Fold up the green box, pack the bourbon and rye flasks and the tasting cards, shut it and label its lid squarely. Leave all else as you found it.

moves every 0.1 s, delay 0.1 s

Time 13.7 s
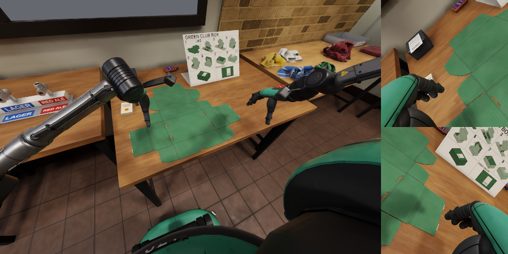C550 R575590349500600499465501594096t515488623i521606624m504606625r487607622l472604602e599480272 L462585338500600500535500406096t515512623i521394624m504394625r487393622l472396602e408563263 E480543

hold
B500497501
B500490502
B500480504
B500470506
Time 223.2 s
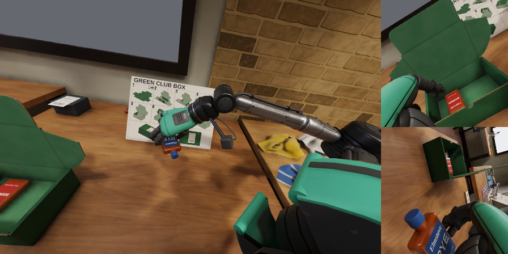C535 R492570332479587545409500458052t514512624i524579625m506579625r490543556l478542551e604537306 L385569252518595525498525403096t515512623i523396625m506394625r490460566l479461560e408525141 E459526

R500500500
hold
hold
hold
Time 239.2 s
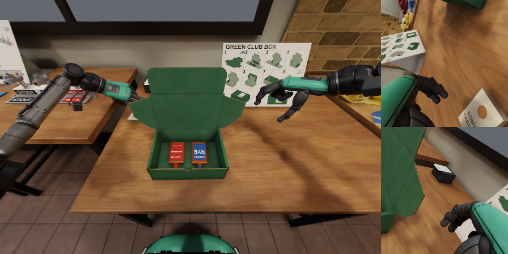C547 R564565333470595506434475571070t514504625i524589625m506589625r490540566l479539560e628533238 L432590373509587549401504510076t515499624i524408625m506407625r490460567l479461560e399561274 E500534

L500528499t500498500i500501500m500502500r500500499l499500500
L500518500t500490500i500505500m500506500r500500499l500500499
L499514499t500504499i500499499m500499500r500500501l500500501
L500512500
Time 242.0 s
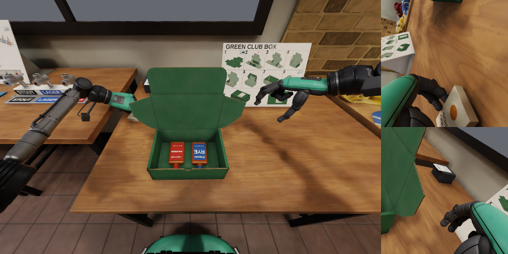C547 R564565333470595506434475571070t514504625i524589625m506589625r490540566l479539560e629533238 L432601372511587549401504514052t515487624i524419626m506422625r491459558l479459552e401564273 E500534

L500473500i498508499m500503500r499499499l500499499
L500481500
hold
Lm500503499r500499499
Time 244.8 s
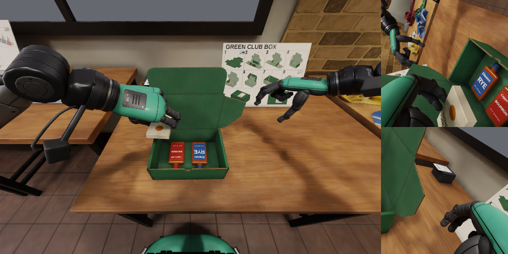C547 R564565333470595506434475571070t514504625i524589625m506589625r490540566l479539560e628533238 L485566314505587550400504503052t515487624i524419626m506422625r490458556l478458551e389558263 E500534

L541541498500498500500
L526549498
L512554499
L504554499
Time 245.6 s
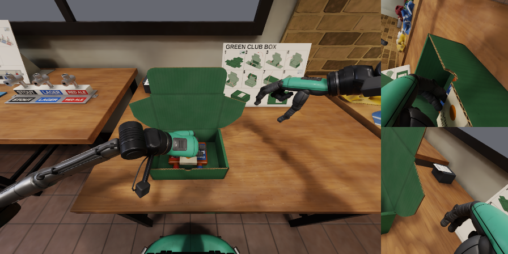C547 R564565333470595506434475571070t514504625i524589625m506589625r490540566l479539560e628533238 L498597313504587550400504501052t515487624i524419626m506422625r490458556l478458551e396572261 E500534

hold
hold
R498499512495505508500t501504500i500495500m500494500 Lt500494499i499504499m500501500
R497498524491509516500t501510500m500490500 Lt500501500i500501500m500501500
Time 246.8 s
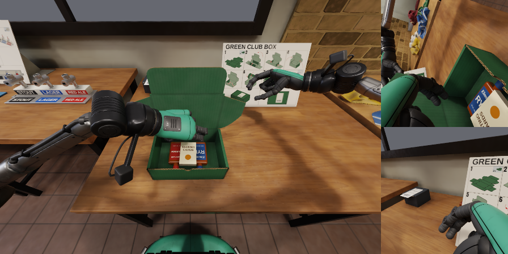C547 R558563357423563496477478595046t515517624i524579625m506578625r490541566l479539559e623538255 L496574313510586549401511501071t515496624i524410626m506411625r490460560l479461555e394565266 E500534

Lm500499501l500500502
L501500500r500499503l501500502
Lr500500502
R500500499 Lr500500502l501500502
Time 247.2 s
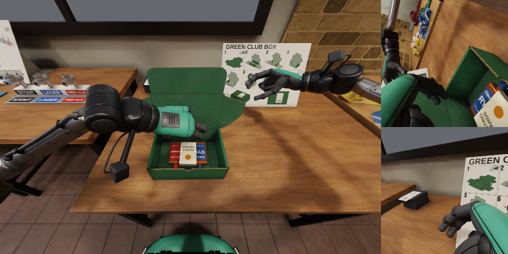C547 R558563357422563497478478595049t515515624i524579625m506579625r490540566l478539560e623539255 L496574313510587549401510501072t515497624i524410626m506410626r490460565l479461558e394565266 E500534

R499500505498502504500t500506500i500495500m500494500 L493490500500500494500t500494500i500505500m500506500l500500502
R497499517493507512500i500489500m500489500 L481471499498499484500t500489500i500511500m500511500
R494499525490510518500t500506500i500493500m500495500 L472459499497499477500t500488500i500511500m500512500
R493500526489511519500t500504500i500495500m500495500e490515516 L470457500497499474500t500489500i500511500m500512500
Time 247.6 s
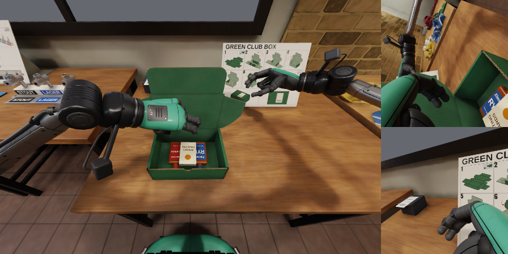C547 R557562362415553498487482597037t515520624i524572625m506571625r490540566l478539560e622540257 L491566313522585548403525500057t515489624i524418626m506418626r490460566l479461560e389563261 E500534

R494500526489511519500t500504500i500498500e490517513 L471458500497499474500t500490500i500512500m500512500
R495500525489511519500t500504500i500498500e489519513 L472459500497499475500t500491500i500505500m500506500
R496500520491509515500t500508498i500496499m500496498r500500499l500500499e491516510 L473461500497499476500t500497500i500505500m500504500
R498500511495505508500t500501500i500499500m500499500r499500500l501500500 L474461502496499476500t500497500i500503500
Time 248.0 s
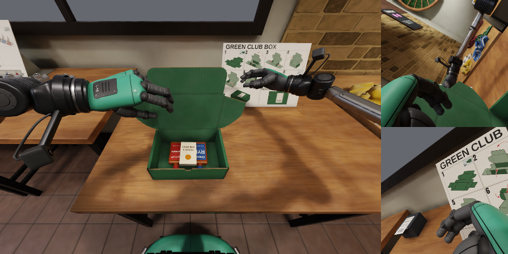C547 R554561374404526506506499600026t516526624i524568625m506567625r490540566l478539559e616548264 L479545312554571545422562497033t515477624i524429626m506430626r490460566l479461560e376553238 E500534

Rm500501500r499500500 L473462504494498475500m500503499
R500499500t499498501m500502501r500500501 L473465509492497475500t500499500m500501500
Ri500501500 L476471513489496477500t500498500
L481477519486495479500e504507501
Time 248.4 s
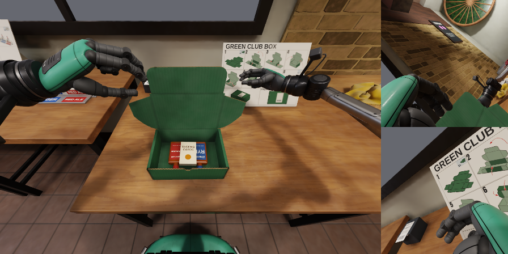C547 R554561374403524507508500600028t515525624i524568625m506568625r490540566l479539560e616549265 L469530315575553541448584486029t515476625i524432626m506432626r490460566l479461560e380564233 E500534

L485482524483494482500t500499500e498494504
L489488528480494485500e494485507
L492494530478494487500e494481511
L495499532478494489500e495480514
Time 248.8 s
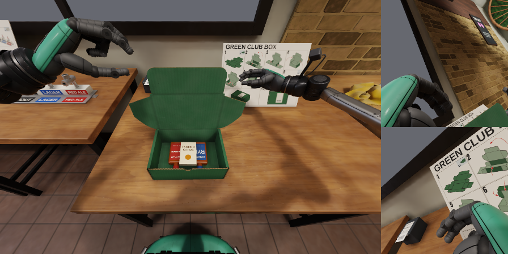C547 R554561375403524507508500600028t515525625i524568625m506568625r490540567l479539560e616549265 L465524325582545535469587462028t515475625i524432626m506432626r490460566l479461560e379561235 E500534

L497503534477495491500e496476518
L499507536476495494500e497473521
L500509538475495495500
L501511538475495496500
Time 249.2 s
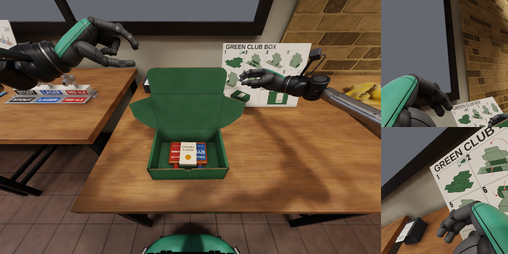C547 R554561375403524507508500600028t515525625i524568625m506568625r490540567l479539560e616549265 L463527342586545524484568428028t515475625i524432626m506432626r490460566l479461560e377550246 E500534

L502512538475495496500
L502512537475495496500
L502513537475495497500
L503513538475495497500
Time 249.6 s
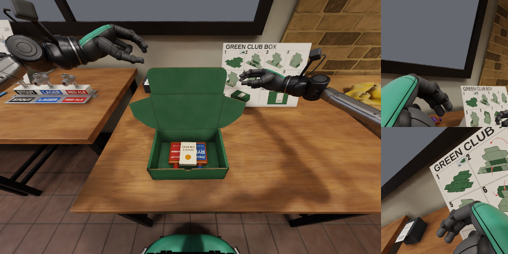C547 R554561375403524507508500600028t515525625i524568625m506568625r490540567l479539560e616549265 L464532357588546512493538408028t515475625i524432626m506432626r490460566l479461560e382547259 E500534

L503513538475496496500
L503513538475496496500
L502511532479496498500e521492528
L501505517488497499500e511492515
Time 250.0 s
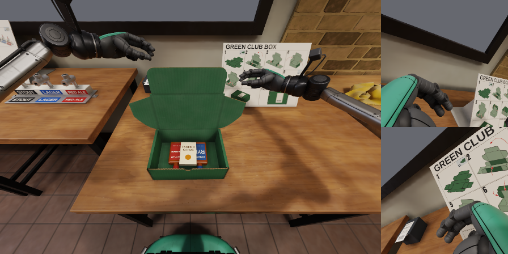C547 R554561374403524507508500600028t515525625i524568625m506568625r490540567l479539560e616549264 L465537373591542501500504400028t515475625i524432626m506432626r490460566l479461560e391545272 E500534

L501501504
hold
hold
hold
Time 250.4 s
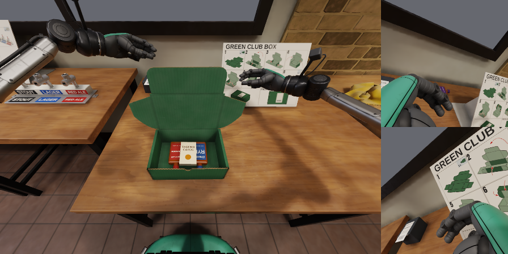C547 R554561374403524507508500600028t515525625i524568625m506568625r490540567l479539560e616549264 L465537374591542501501500400028t515475625i524432626m506432626r490460566l479461560e392544273 E500534

hold
hold
R500499499
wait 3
B494500500
B481501500
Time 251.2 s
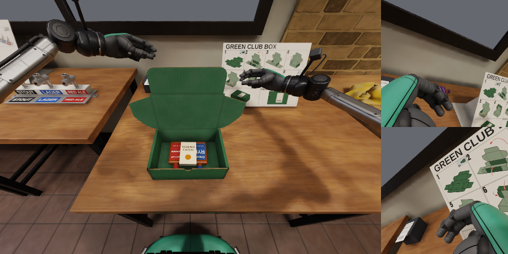C547 R554561374403524507508500600028t515525625i524568625m506568625r490540567l479539560e616548264 L465537374591542501501500400028t515475625i524432626m506432626r490460566l479461560e392544273 E500534

B465501501
B453501501
B445501501
B442502501
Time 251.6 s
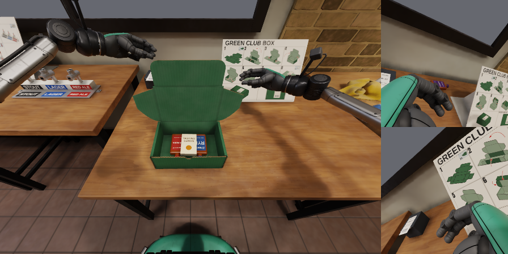C547 R554561374403524507507500600028t515525625i524568625m506568625r490540567l479539560e616548264 L465537374591542501501500400028t515475625i524432626m506432626r490460566l479461560e392544273 E500534

B445502501
B454501501
B466501501
B480501500
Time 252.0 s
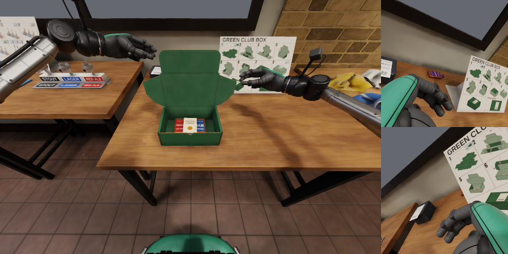C547 R554561375403524507508500600028t515525625i524568625m506568625r490540567l479539560e616549264 L465536374591542501501501400028t515475625i524432626m506432626r490460566l479461560e392544273 E500534

hold
hold
hold
hold
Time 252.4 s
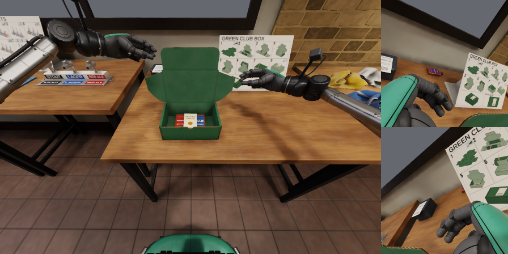C547 R554561374403524507508500600028t515525625i524568625m506568625r490540567l479539560e616548264 L465537374591542501501500400028t515475625i524432626m506432626r490460566l479461560e392544273 E500534

hold
hold
hold
hold
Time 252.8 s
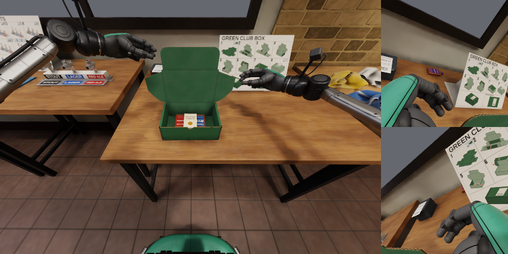C547 R554561374403524507508500600028t515525625i524568625m506568625r490540567l479539560e616549265 L465537374591542501501501400028t515475625i524432626m506432626r490460566l479461560e392544274 E500534

hold
hold
L511499499
L523499499
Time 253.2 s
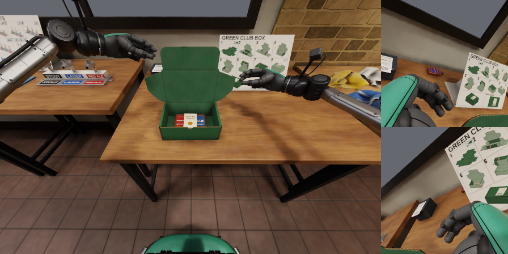C547 R554561374403524507508500600028t515525625i524568625m506568625r490540567l479539560e616548264 L465537374591542501501500400028t515475625i524432626m506432626r490460566l479461560e392544273 E500534

L528500500
L525499500
L515499500
L505499499
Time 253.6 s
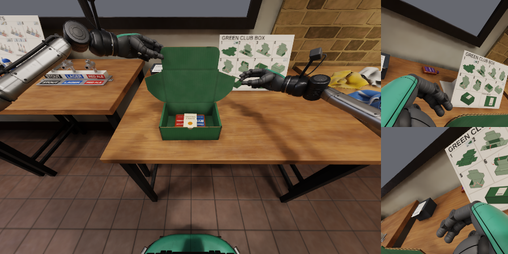C547 R554561374403524507508500600028t515525625i524568625m506568625r490540567l479539560e616548264 L475537374591542501501500400028t515475625i524432626m506432626r490460566l479461560e395544276 E500534

hold
hold
L500500500
hold
Lt500495500i500506500m500506500
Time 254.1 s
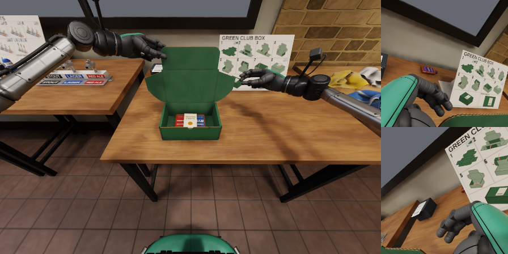C547 R554561374403524507508500600028t515525625i524568625m506568625r490540567l479539560e616548264 L476537374591542501501500400028t515475625i524432626m506432626r490460566l479461560e395544277 E500534

hold
Lt500495500i500506500m500506500
Lt500495500i500506500m500506500
Lt500495500i500506500m500506500
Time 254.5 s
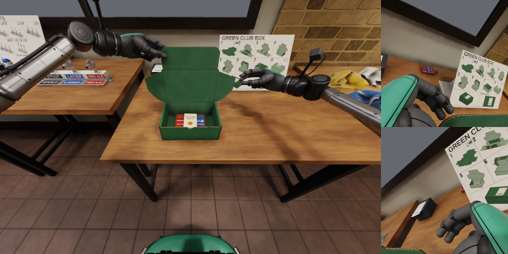C547 R554561374403524507508500600028t515525625i524568625m506568625r490540567l479539560e616548264 L476537374591542501501500400014t515469625i524439626m506440626r490460566l479461560e396544277 E500534

Lt500495500i500506500m500506500
Lt500495500i500506500m500506500
Lt500495500i500507500m500506500
Lt500495499m500504499
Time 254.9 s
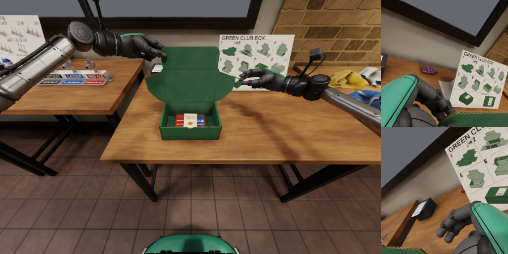C547 R554561374403524507508500600028t515525625i524568625m506568625r490540567l479539560e616548264 L476537374591542501501500400003t515464625i524446626m506446626r490460566l479461560e396544277 E500534

Lt500498499i500503499
Lt501489496i498505497m500505497r500500499l500500499
Lt502481493i497509496m500508495r500500497l501500497
Lt503476490i497511495m499510494
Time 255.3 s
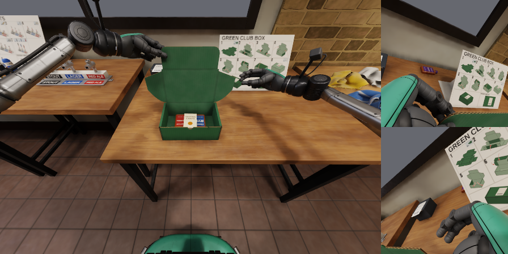C547 R554561374403524507508500600028t515525625i524568625m506568625r490540567l479539560e616548264 L476537374591542501501500400000t515462624i523448625m507449625r490460565l479461559e395544277 E500534

Lr500500497l501499497
Lt502478491r500500497l501500497
Lr500500497l500500498
Lr500500497l500500498
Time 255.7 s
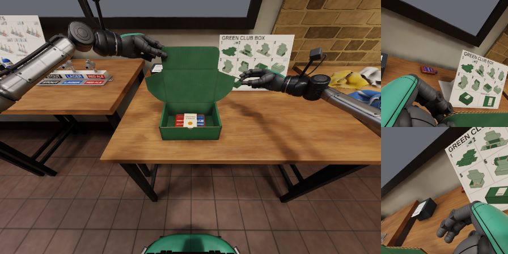C547 R554561374403524507508500600028t515525625i524568625m506568625r490540567l479539560e616548264 L476537374591542501501500400000t515461624i524449625m505449625r490460561l479461555e396544277 E500534

hold
Lr500499497l500499498
hold
L500500497506501501500
L500500493516503501500r499499499l500499499
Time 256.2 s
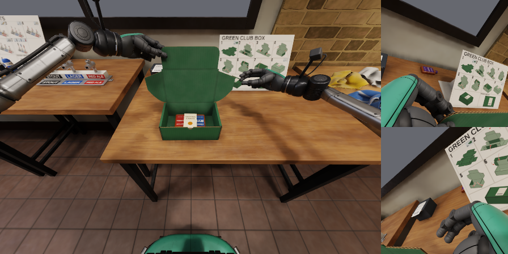C547 R554561374403524507508500600028t515525625i524568625m506568625r490540567l479539560e616548264 L476537374591542502501504400000t515461624i524448625m505449625r490459558l479460552e395544276 E500534

L499501489522505501500
L500502488524505501500
L500503488525505502500i496513495m500508496r500499499l500499499
L501505489525506502500
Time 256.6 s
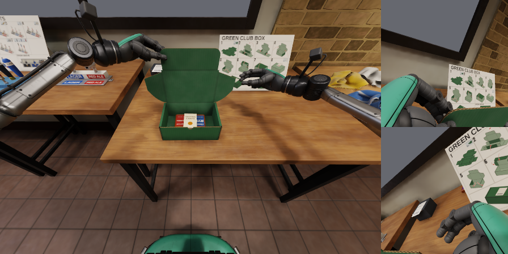C547 R554561374403524507508500600028t515525625i524568625m506568625r490540567l479539560e616549264 L476537369590542511494537407000t517461624i524446626m505451624r490459557l478458552e393553271 E500534

L501506489525506502500t500478491i496515494r500498499e505529491
L501508490525505503500
L502510491525505504500t497479491i496518492m500505497
L502513492525505505500
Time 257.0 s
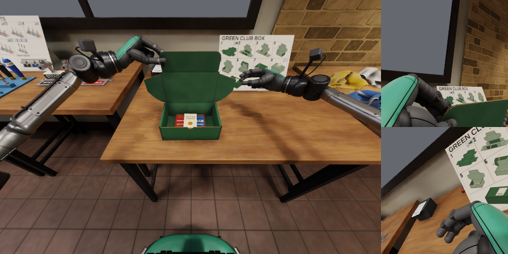C547 R554561374403524507508500600028t515525625i524568625m506568625r490540567l479539560e616549265 L476538365589541520485567428000t520459624i523444627m506452624r490457556l478458551e396565268 E500534

L502515493525504505500
L502516494524503505500t493484493
L502517495524503505500t491486494i499520493
L502518496525503506500t489488494e522522497
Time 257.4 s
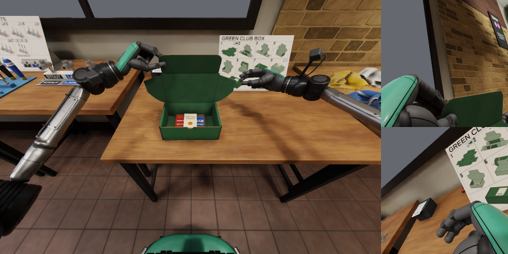C547 R554561375403524507508500600028t515525625i524568625m506568625r490540567l479539560e616549265 L476541362588538529478586453000t523454622i522440628m506452624r490457556l478458551e402575267 E500534

L503520498525503507500t494486493i497521492m499507496e521518499
L504520499524502507500e521516500
L504520499524501506500e520514501
L503519500524501506500t493483492i497517494m499509495
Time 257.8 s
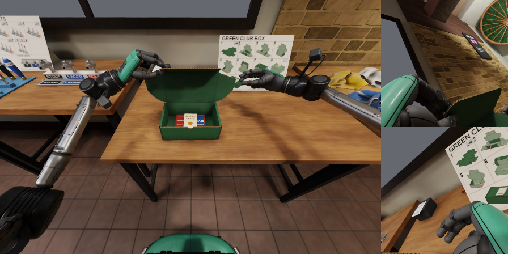C547 R554561374403524507508500600028t515525625i524568625m506568625r490540567l479539560e616549265 L476546361585531542469595492000t524457623i524443627m506450624r490457556l478458551e413584265 E500534

L503519501524501507500
L503517501524500507500
L503516502524499507500
L503516503524499507500
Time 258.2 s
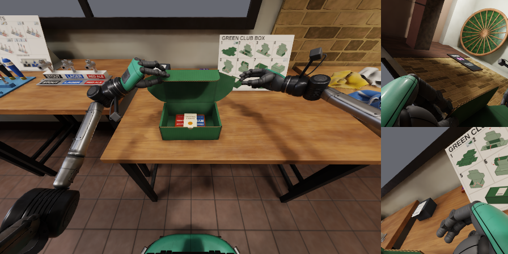C547 R554561374403524507508500600028t515525625i524568625m506568625r490540567l479539560e616549265 L476552361582522553461589525000t523459623i525444627m503450624r490457556l478458551e419587266 E500534

L503513503519499505500
L503508502509500503500
Lt496479491i496514495m502510494
L502504501
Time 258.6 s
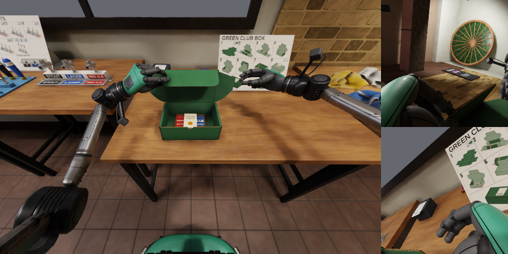C547 R554561374403524507508500600028t515525625i524568625m506568625r490540567l479539560e616549265 L476554362581515557457581540000t523459624i525444627m503450624r490457556l478458551e422588268 E500534

hold
L502502500495501500500t497487495i498508497m501507496
L502496500484501498500t499498499i500501499m500502499e490498497
L502492500474502496500t500501500i500499500m499500500
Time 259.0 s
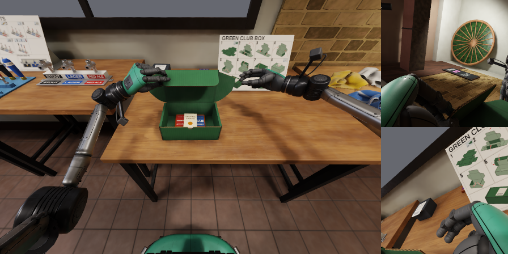C547 R554561374403524507508500600028t515525625i524568625m506568625r490540567l479539560e616549264 L476553361582518554459585532000t523460624i524444627m505449624r490457556l478458551e421587267 E500534

L502489500470502495500t500501500i500499500m499499500
L501488500470501494500t500502500i500498500m499498500
L501487502471500494500t500502500i500497500m499497500
L500487503471499494500t498508500i501488500m500491500r500502502l500501502e479488498
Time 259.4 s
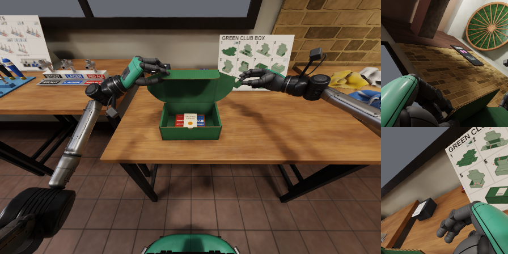C547 R554561374403524507508500600028t515525625i524568625m506568625r490540567l479539560e616548264 L476548361585532542467594494004t523462624i524441627m503446624r490457556l478458551e414585266 E500534

L500487504471499493500t495513501i500485499m501484501r500501504l500501503e476484499
L494488504472498493500t494510500i499489497m502488500r500503504l501502505
L479489504475498494500i499498498m502494500r500501505l501501503
L466493505477498495500t497502500i500503500m502499500r500500504l501502503
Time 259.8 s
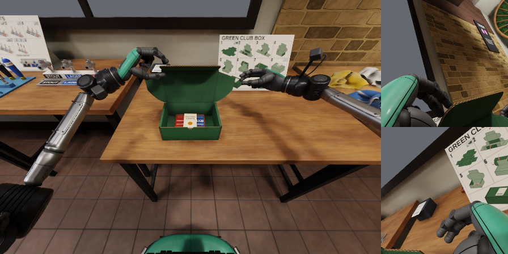C547 R554561374403524507508500600028t515525625i524568625m506568625r490540567l479539560e616549264 L473544362588538529477587456029t517474624i524428625m505432625r490460561l478460556e403577265 E500534

L459500507476497493500r500500504l501502503
L458506509474496490500r500500502
L462510509474496489500r500500502l500500502
L469512509474496489500r500500502e483485492
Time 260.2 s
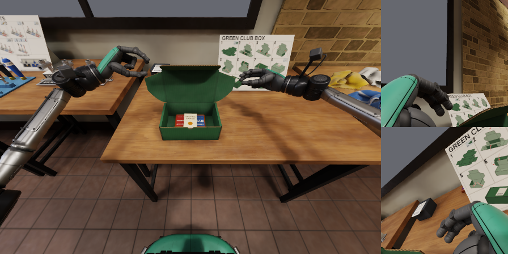C547 R554561374403524507508500600028t515525625i524568625m506568625r490540567l479539560e616549264 L456545365591535520490567426028t516475624i524431626m506432625r490460565l479462559e395571261 E500534

L474515510473496489500
L479518511473495491500
L485520511472495492500
L490523511472495493500
